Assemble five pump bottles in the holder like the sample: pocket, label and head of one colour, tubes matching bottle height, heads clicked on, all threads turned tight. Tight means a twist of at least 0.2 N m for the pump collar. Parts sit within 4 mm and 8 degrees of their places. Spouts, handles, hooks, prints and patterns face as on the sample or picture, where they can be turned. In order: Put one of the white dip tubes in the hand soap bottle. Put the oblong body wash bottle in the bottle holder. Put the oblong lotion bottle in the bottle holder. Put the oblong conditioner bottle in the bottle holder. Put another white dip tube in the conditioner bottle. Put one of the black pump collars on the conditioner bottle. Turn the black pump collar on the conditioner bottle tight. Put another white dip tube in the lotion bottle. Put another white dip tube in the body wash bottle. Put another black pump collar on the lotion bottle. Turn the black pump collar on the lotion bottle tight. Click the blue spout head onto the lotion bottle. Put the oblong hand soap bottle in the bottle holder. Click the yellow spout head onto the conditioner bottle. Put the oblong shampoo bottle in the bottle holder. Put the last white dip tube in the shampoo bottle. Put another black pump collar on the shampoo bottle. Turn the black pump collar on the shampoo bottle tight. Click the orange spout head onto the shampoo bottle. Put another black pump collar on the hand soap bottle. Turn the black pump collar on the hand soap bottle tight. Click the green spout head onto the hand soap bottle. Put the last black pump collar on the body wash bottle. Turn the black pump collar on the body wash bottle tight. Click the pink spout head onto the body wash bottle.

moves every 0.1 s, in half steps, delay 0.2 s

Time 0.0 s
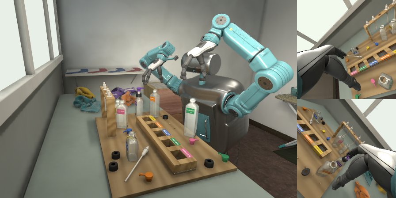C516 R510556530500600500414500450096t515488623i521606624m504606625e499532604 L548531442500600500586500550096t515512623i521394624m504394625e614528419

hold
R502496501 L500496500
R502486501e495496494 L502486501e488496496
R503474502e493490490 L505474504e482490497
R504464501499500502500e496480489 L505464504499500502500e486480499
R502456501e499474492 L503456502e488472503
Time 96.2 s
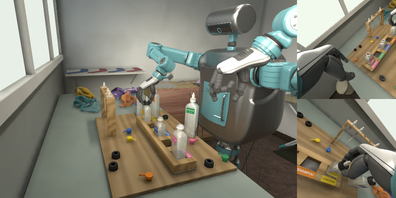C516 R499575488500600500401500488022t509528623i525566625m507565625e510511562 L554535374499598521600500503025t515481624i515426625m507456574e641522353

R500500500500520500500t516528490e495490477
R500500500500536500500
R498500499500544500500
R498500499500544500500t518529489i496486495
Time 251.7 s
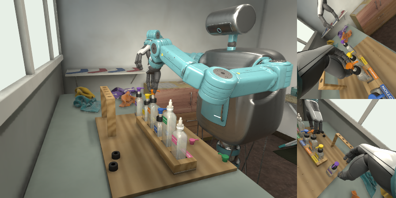C516 R496535536512598484421500439044t515517624i524577625m506576626e550523608 L507553467501600501538501408017t515470624i524436625m506439625e553531390

L499530497t504470487i496518494m499514494
L501530498499500497500
L499530497t504470488i497517494
L499530497
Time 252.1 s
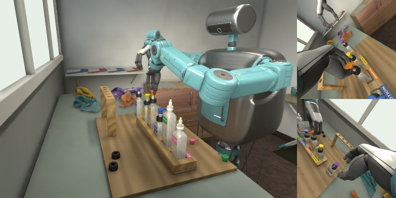C516 R496535536512598484421500439044t515517624i524577625m506576626e550523608 L507555467500600502538502408016t515470624i524437625m506439624e554532390

L499530497
L501516498
L501504498
L499496497
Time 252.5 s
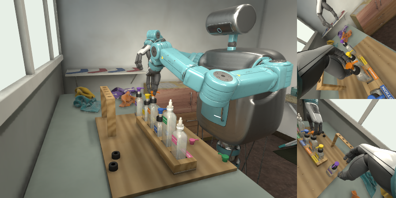C516 R496535536512598484421500439044t515517624i524577625m506576626e550523608 L507556467500600502538502408016t515470624i524437625m506440624e554533390

L498490499
L500490500
hold
L500498500
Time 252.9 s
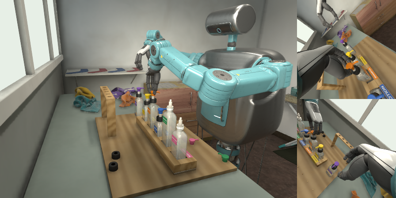C516 R496535536512598484421500439044t515517624i524577625m506576626e549523608 L507555467502600501538500408016t515470624i524437625m506440625e553532390

hold
hold
Lt502482495i498509498m500508497
Lt500498500i500501500m500501500
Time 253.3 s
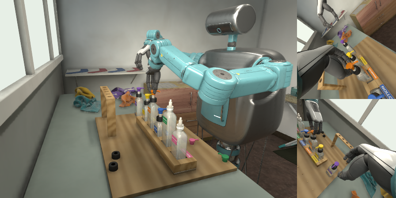C516 R496535536512598484421500439044t515517624i524577625m506576626e549523608 L507554467501600501538501408016t515470624i524437625m506440625e553532390

Lt500501500i500499500m500499500
Lt500501499i500499499m500499499
Lt500501499i500498499m500498499
Lt500502500i500497500m500498500
Lt500507500i500492500m500490500
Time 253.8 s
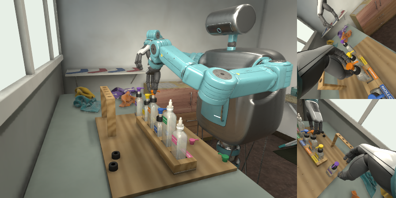C516 R496535536512598484421500439044t515517624i524577625m506576626e550523608 L507554467501600501538501408021t515473624i525435625m506438625e553531390

Lt500511500i499489500m500486500
Lt501509500
Lm500494500
hold
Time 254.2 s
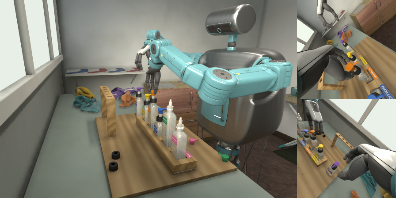C516 R496535536512598484421500439044t515517624i524577625m506576626e550523608 L507554467501600501538501408039t515480624i524426625m506427625e553531390

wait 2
L500498500
L500492500
L500480500
L497466497500496500500
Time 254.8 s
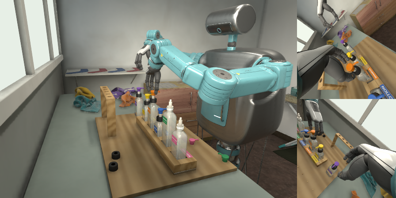C516 R496535536512598484421500439044t515517624i524577625m506576626e550523608 L507554467501600501538500408045t515484624i524423625m506423625e553531390

L493450489500488500500
L483462475500480500500
L468506453500474500500
L455546434500472500500e521518465
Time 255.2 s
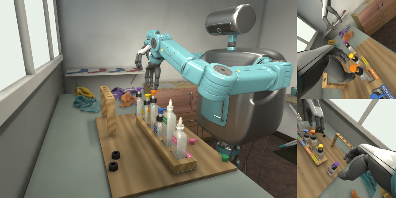C516 R496535536512598484421500439044t515517624i524577625m506576626e550523608 L506547466501600501542501409045t515484624i524423625m506423625e553527391

L451566428500474500500
L453570429497476501500
L454572431497476501500
L452570430499476502500
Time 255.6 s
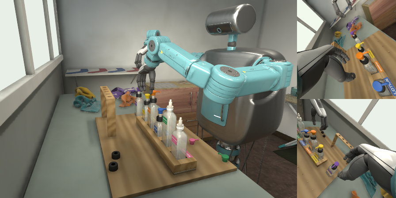C516 R496535536512598484421500439044t515517624i524577625m506576626e550522608 L498553454501600502558501419045t515484624i524423625m506423625e556530385

L452570430500476500500
L454570431500476500500
L454570431497476501500
L454570431497476501500
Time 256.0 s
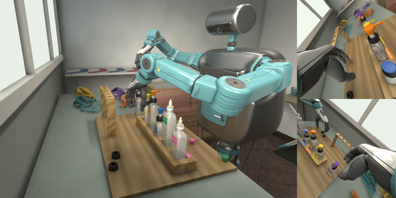C516 R496535536512598484421500439044t515517624i524577625m506576626e550522608 L488568440501600501571500430045t515484624i524423625m506423625e560537381

L452570430499474502500
L453570433499476502500
L455566436499478502500e496516511
L461556446500480500500
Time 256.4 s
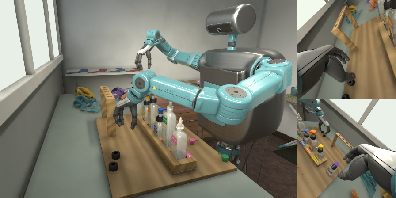C516 R496535536512598484421500439044t515517624i524577625m506576626e550522608 L478582425501600501583500444045t515484624i524423625m506423625e562543380

L473538461499486502500
L486522478497492501500
L495508490
L498502499500498500500
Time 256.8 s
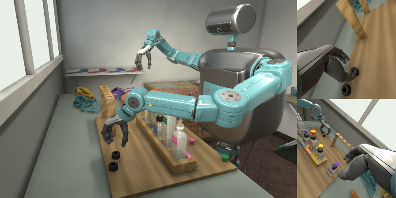C516 R496535536512598484421500439044t515517624i524577625m506576626e550522608 L471594414500600501590500456045t515484624i524423625m506423625e560546383

hold
hold
L500500500
hold
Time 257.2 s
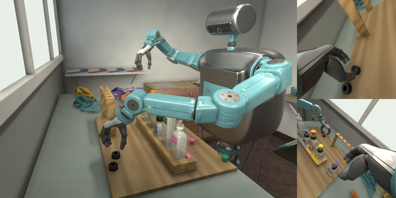C516 R496535536512598484421500439044t515517624i524577625m506576626e550522608 L470595413500600500590500457045t515484624i524423625m506423625e560547384

L500506500
L500516500
L500528500
L500538500
L500540500
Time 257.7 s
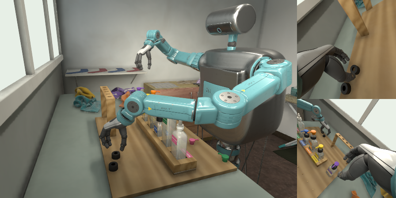C516 R496535536512598484421500439044t515517624i524577625m506576626e550522608 L470598413500600500591500457045t515484624i524423625m506423625e560547384

L500534500
L500522500
hold
hold
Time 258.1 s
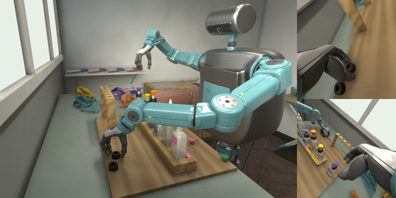C516 R496535536512598484421500439044t515517624i524577625m506576626e550522608 L470605413500600500590500457045t515484624i524423625m506423625e560551386

hold
Lt500495500i500504500m500504500
hold
Li500504500m500504500
Lt500497500i500504500m500504500
Lt500497500i500504500m500504500
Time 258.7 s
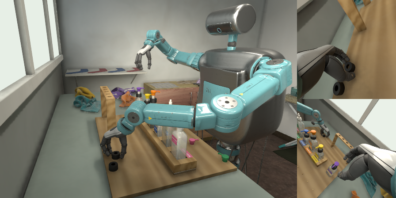C516 R496535536512598484421500439044t515517624i524577625m506576626e550522608 L470606413500600500590500457040t515481624i524426625m506426625e561551386

Li500504500m500504500
Lt500497500i500504500m500504500
Lt500497500i500504500m500504500
Li500504500m500504500
Lt500499500i499500500m500501500
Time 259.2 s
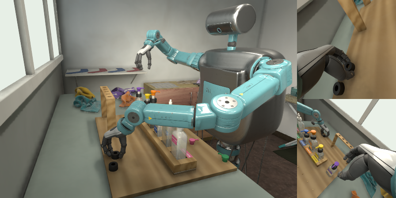C516 R496535536512598484421500439044t515517624i524577625m506576626e550522608 L470605413500600500590500457030t516477624i524432625m506432625e561551386

Lt500491498i499503499m500503498
Lt501484496i499506498m500506497
L500494500t501481495i499508498m500508497
L500480500i499509498m500509498
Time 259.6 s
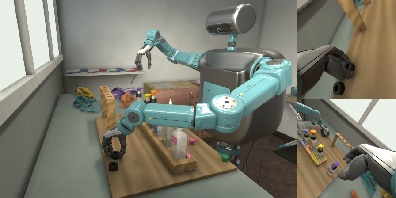C516 R496535536512598484421500439044t515517624i524577625m506576626e550522608 L470605413500600500590500457027t515476624i523433625m506433625e561551386

L500456500500496500500
L500428500500484500500m500509497
L506408502500474500500
L521402505500466500500e512452464
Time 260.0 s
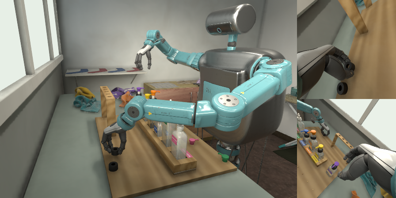C516 R496535536512598484421500439044t515517624i524577625m506576626e550522608 L470599413500600500591500460026t515474624i524433625m506434625e561550385

L540406507500462500500e519452458
L557414511500462500500
L571422516501462498500
L578424519501462498500
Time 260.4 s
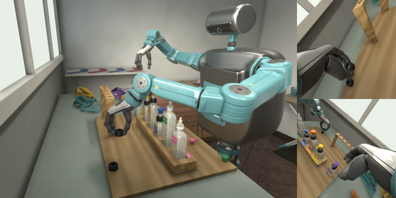C516 R496535536512598484421500439044t515517624i524577625m506576626e550522608 L476579414500600500599500483026t515475624i524434625m507434625e563541378

L582428520501462498500
L582430520501462498500
L582430520501462498500
L584430521501462498500
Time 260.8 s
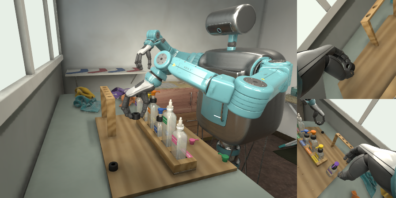C516 R496535536512598484421500439044t515517624i524577625m506576626e550523608 L492564418499600500599501511026t515475624i524434625m507434625e568534371

L584432521501462498500e497442503
L582434520501462498500e501418504
L576446518501462498500e503410510
L568468517501462496500e503416516
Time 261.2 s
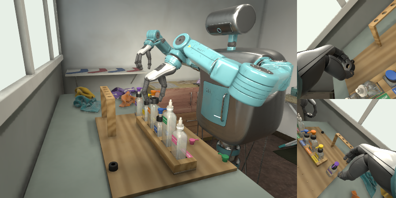C516 R496535536512598484421500439044t515517624i524577625m506576626e550523608 L509549421499600500593501537026t515475624i524434625m507434625e568525370

L550494513501466496500e500434517
L527514507501474498500t502482496e502458511
L512522502501484498500e499480510
L504514501501492498500e499492504
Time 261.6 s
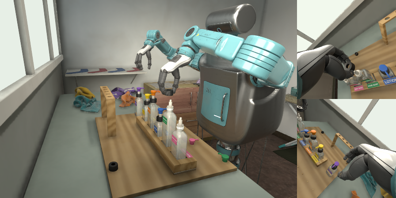C516 R496535536512598484421500439044t515517624i524577625m506576626e550522608 L522544424499600500580501560025t515475624i524434625m507434625e570509372

hold
hold
hold
hold
L500512500
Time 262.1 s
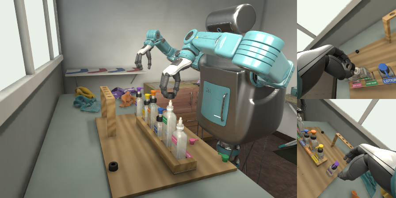C516 R496535536512598484421500439044t515517624i524577625m506576626e550522608 L523547425500600500577500564025t515475624i524433625m507434625e569506373

L501524498e503500499
L501534498e504494499
L501534498e506486502
L502532501e504490499
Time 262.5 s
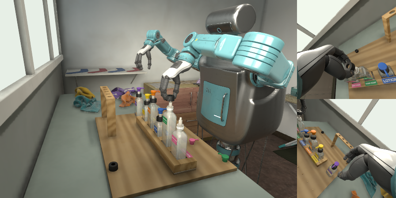C516 R496535536512598484421500439044t515517624i524577625m506576626e550522608 L523550424500600500577500564025t515475624i524433625m507434625e570507373

L500526500e501494503
L500524500
L500520500
hold
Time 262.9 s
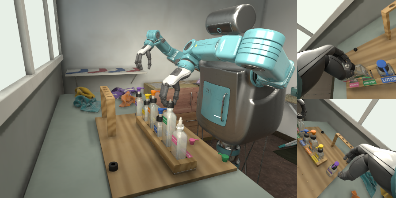C516 R496535536512598484421500439044t515517624i524577625m506576626e550523608 L523556424500600500577500564025t515474624i524433625m507434625e570505373

L500516500
hold
hold
L503506499
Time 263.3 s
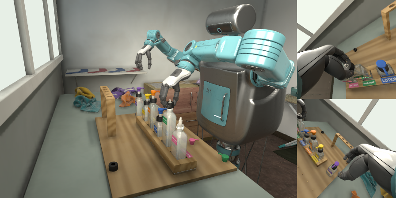C516 R496535536512598484421500439044t515517624i524577625m506576626e550523608 L523557424499600501577500564025t515474624i524433625m507434625e570505373

L501498498t504483495
L500486500
L500472500
L500462500e510466508
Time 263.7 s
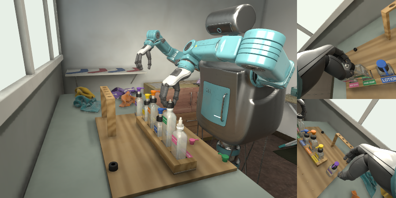C516 R496535536512598484421500439044t515517624i524577625m506576626e550523608 L523556424500600501577500564025t516474624i524433625m507434625e571505373

L500464500e516454508
L500470500t500483495
L500478500
L500486500
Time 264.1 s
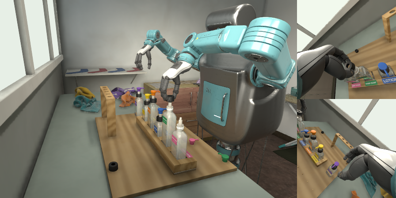C516 R496535536512598484421500439044t515517624i524577625m506576626e550522608 L523549424500600500577500564025t517474624i524433625m507434625e573499374

hold
hold
hold
L499512497
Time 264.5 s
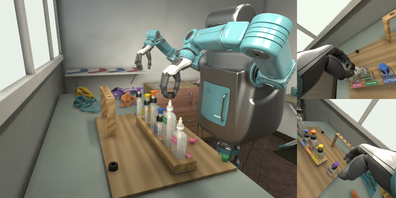C516 R496535536512598484421500439044t515517624i524577625m506576626e550522608 L523547424500600500577500564025t516474624i524433625m507434625e573497374

L499524497
L501534498
L500538500
L500536500
